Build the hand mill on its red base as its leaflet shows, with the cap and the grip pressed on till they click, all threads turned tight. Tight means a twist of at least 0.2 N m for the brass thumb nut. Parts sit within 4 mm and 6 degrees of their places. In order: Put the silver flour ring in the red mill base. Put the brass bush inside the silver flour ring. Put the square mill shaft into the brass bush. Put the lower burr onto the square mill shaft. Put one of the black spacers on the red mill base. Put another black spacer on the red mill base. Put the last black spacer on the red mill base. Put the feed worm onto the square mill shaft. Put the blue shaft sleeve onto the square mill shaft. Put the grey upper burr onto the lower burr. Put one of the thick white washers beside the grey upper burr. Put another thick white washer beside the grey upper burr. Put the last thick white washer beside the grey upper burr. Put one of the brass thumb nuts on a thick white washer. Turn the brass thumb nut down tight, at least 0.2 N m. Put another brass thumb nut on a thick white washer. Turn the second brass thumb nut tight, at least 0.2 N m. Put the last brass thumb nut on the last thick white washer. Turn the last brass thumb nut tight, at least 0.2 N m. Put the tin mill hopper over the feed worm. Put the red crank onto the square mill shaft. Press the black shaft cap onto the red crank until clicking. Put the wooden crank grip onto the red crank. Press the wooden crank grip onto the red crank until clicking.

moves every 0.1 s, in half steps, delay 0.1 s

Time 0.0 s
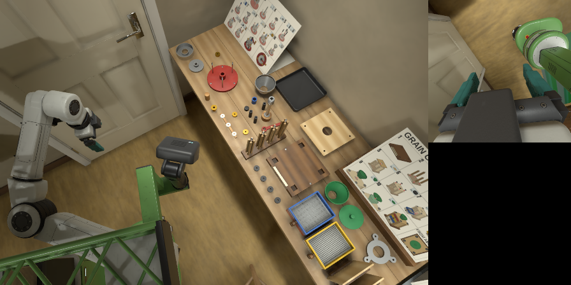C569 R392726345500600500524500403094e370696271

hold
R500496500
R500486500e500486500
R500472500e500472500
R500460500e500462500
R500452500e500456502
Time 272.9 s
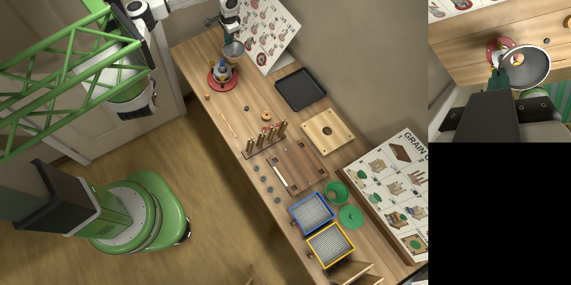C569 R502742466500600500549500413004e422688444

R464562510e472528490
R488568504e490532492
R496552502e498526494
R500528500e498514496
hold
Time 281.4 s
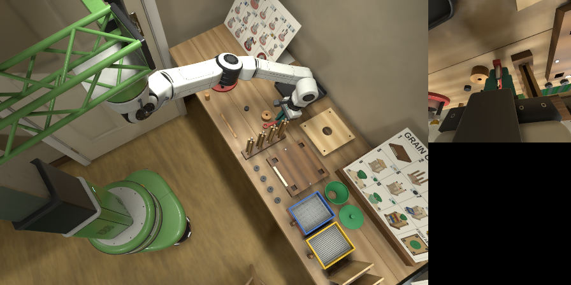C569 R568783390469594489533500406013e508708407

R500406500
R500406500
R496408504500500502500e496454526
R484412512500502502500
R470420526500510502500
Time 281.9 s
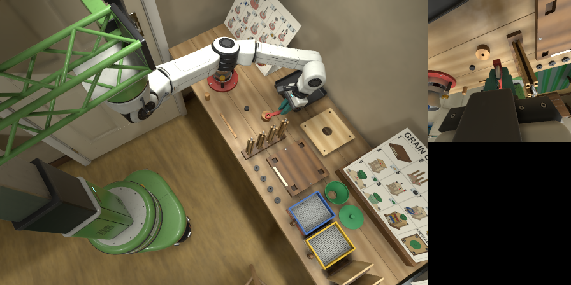C569 R567761391468594489532500405013e505697415

R444438552500536500500e456456556
R420460574500562500500e440446568
R406482585500572502500e424466568
R402494587498572502500e414482564
R402500591500570502500e406484559
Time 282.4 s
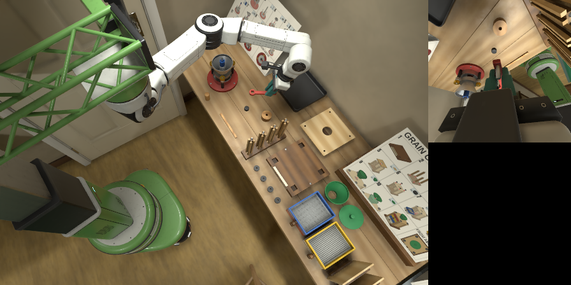C569 R546752410467594506482500402013e488688432

R404500591500568502500e398474555
R406500589500568502500e392470549
R406500589500568500500e384466543
R406500587500566500500e374494533
R412502582500562500500e368526521
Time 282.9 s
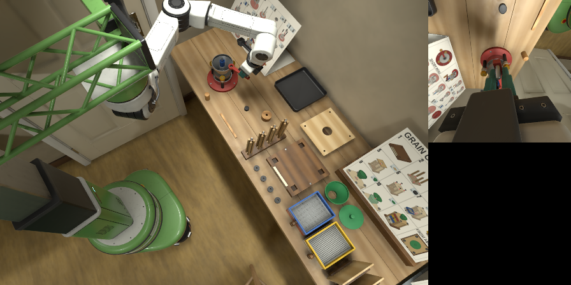C569 R519752437478594526424500435013e457682445

R436516560500546502500e400534509
R464524536502528502500
R486520514502512500500
R494506504500504500500
hold
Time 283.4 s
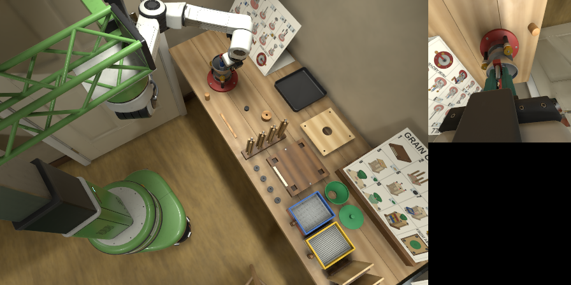C569 R511756443483594530413500451013e442687446

hold
R502506498
R502514498
R500518500
R500516500
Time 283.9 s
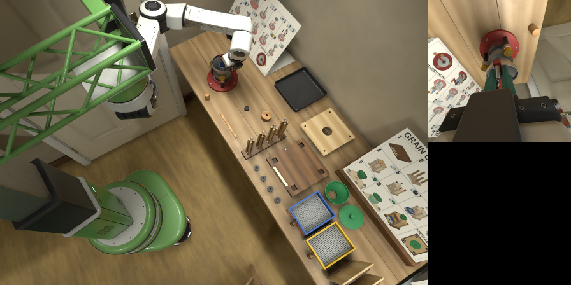C569 R511759443483594530413500451013e443688446

R500514500
R500512500
R500506500
hold
hold
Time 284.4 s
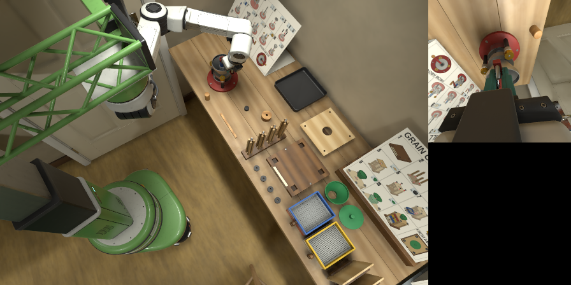C569 R511761443483594530413500451013e443690445

R500506500
R500510500
R500508498
hold
hold
hold
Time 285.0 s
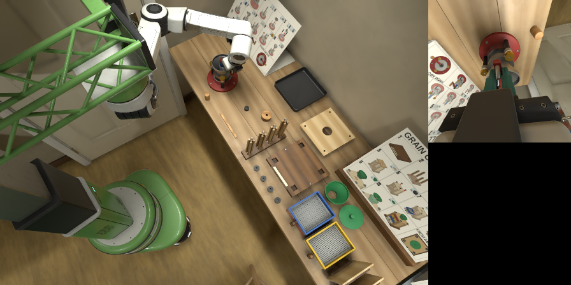C569 R511763443483594530413500451013e443691445

R500500500500500500510
R500500500500500500508
hold
hold
hold
hold
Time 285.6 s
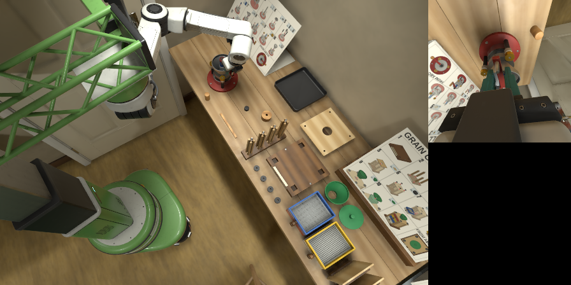C569 R511763443483594530413500451021e443691445

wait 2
R500474498
R506452492498502498517
R528456460488512494500
R554476426476524492500
R571494404468532490500e540520494
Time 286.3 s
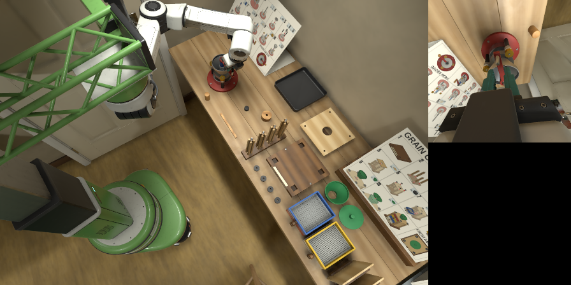C569 R516755437487596525410499456021e445689445

R573506400466534488500e544530490
R562528408470532488500e538544486
R550552426474526490500
R532570454484516494500
R516580476
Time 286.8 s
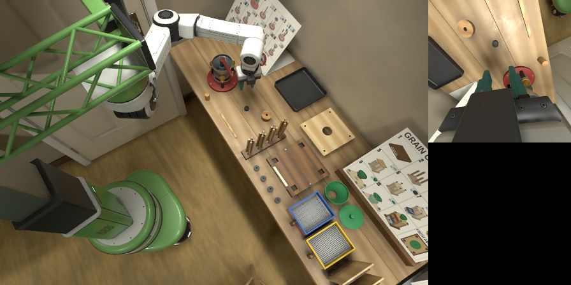C569 R532763415500600501402500482038e455701442

R506586490
R502588498
R500586500e502538484
R500582500
R500568500
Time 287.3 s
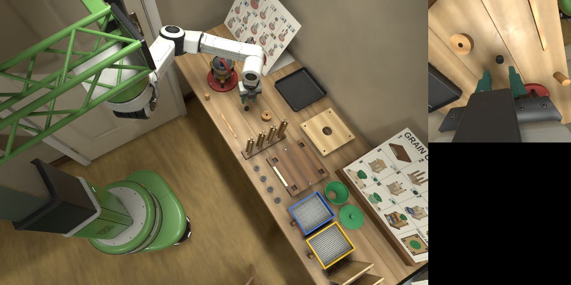C569 R533786413500600500401500483038e456712437

R500550500
R498526498
R500508500
hold
hold
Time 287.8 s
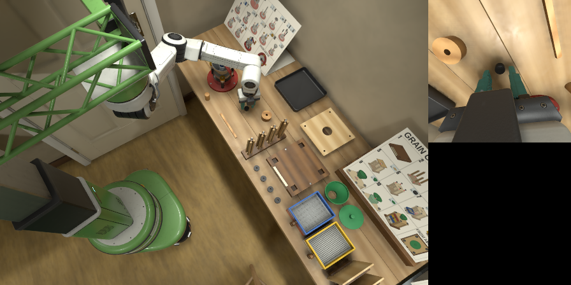C569 R533795413500600500401500483038e456716435

R500512500
R500526500
R500530500
R500524500
R498514500
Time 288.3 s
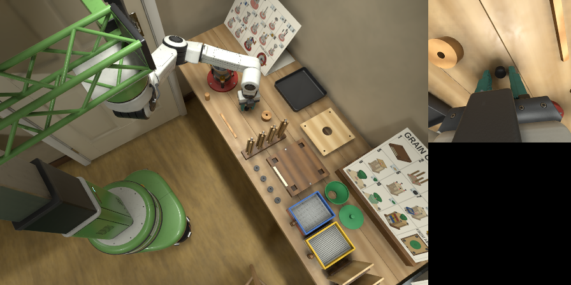C569 R533800413500600500401500483038e456719434

hold
hold
R500498500500500500462
hold
hold
hold
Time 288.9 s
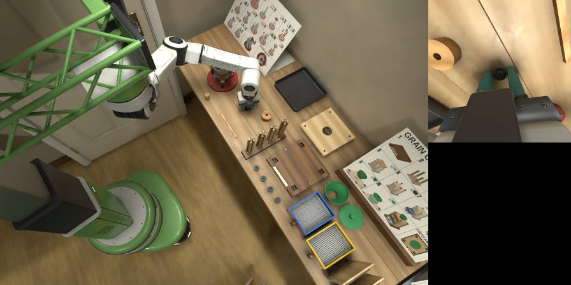C569 R533801413500600500401500483025e456719434

hold
hold
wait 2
R500476500
R500450500
R500426500e500460520
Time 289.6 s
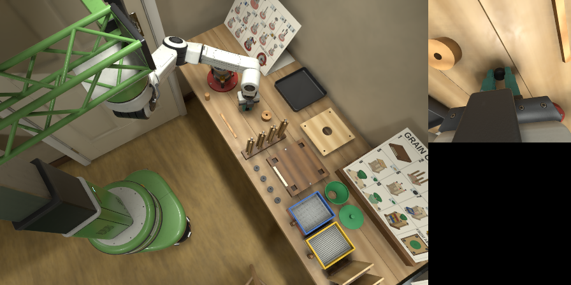C569 R533798413500600500401500483022e456717435

R500416500
R500410500
R500410498
R500408500
R500410502e504452516
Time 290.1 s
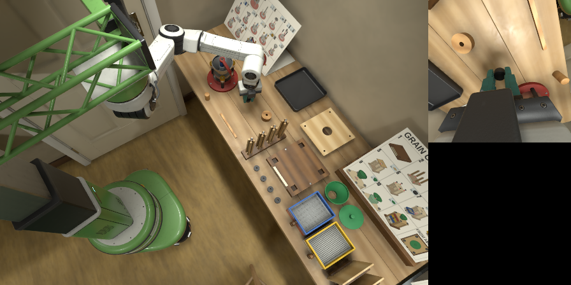C569 R533775413500600500401500483022e455705440

R496412504e500448516
R492414512500498500500
R478424534500490500500
R462438556500480502500
R446466580500470502500
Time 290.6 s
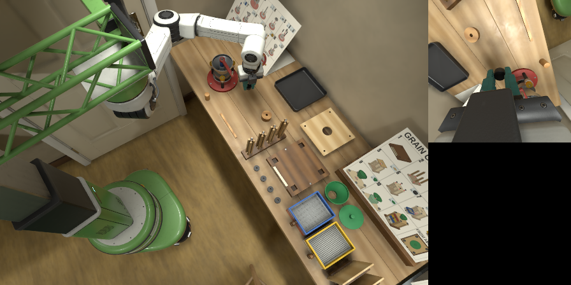C569 R528751420500600500403500476022e449694444

R435490596500466500500e418494506
R429504604500464500500e412496502
R429508604500464500500e420496498
R431510602500464500500
R435512596502468500500
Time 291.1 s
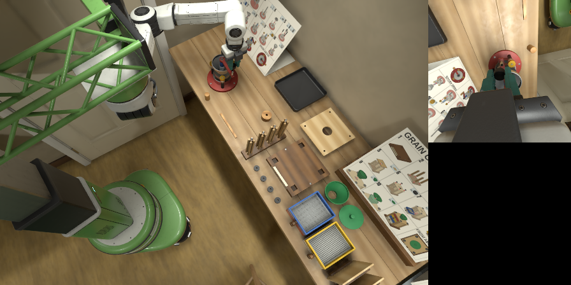C569 R512751444500600499414500449022e428693444

R452522570502476500500
R472530540500486500500
R490522516
hold
hold
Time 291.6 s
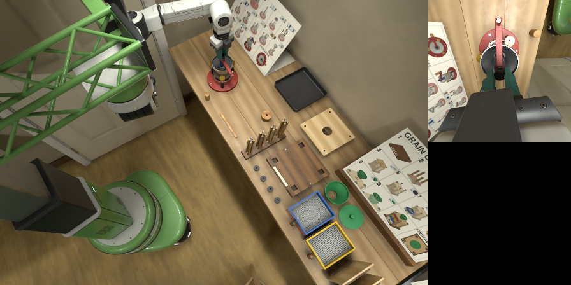C569 R503756457500600499423500436022e422696443

hold
R500502500
R500506500
R500510498
R500510498
R498510500
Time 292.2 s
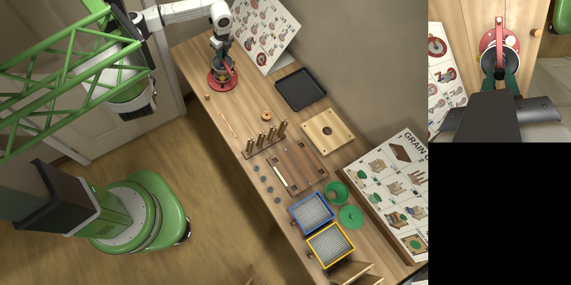C569 R504758457500600500423500436022e422697442

R498508500
R500506500
hold
hold
hold
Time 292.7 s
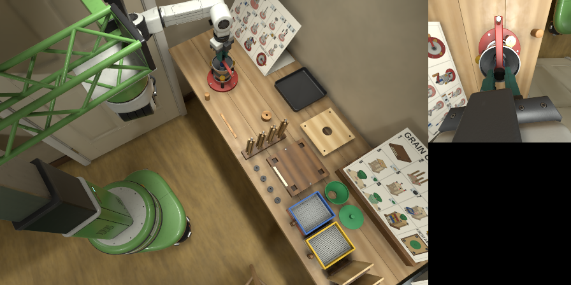C569 R503760457500600500423500436022e422698442

R500504498
R500508498
R500510500
R500510500
R500512500e502500500
R500514498
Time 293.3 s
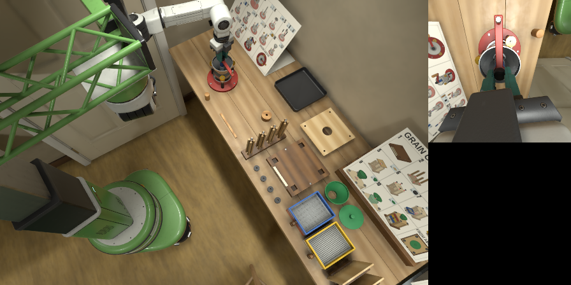C569 R503761457500600500423500436022e422698442

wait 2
R500508500
R500504500
R500500500
R500496498
hold
